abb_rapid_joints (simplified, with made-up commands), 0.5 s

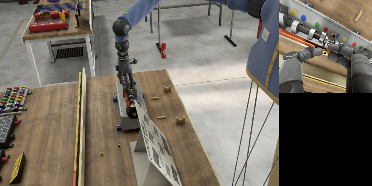R joints 99 56 -118 100 -69 1 23, 738 -446 176, 0 0 -100, -35 94 0, 12, tips 0 -18 159, 15 16 160, -15 17 160. Torso joints 865. Base. Camera 873 1090 1081, -12 -84 -52, -98 17 -5
MoveAbsJ [99.1,55.8,-117.5,100.0,-69.5,1.2,22.7], v10, fine, tool0;
g_MoveTo 12.3;
Set_thumb [0.0,-18.3,158.7];
Set_index [15.2,16.1,159.8];
Set_middle [-15.2,16.9,160.2];
Set_torso [864.6];
Set_base [0.0,0.0,0.0];

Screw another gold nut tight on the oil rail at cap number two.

MoveAbsJ [101.0,54.9,-120.9,99.2,-67.7,2.0,-29.4], v30, fine, tool0;
g_MoveTo 12.2;
Set_thumb [0.0,-18.9,158.6];
Set_index [15.2,15.7,159.9];
Set_middle [-15.2,17.4,160.1];
Set_torso [866.7];
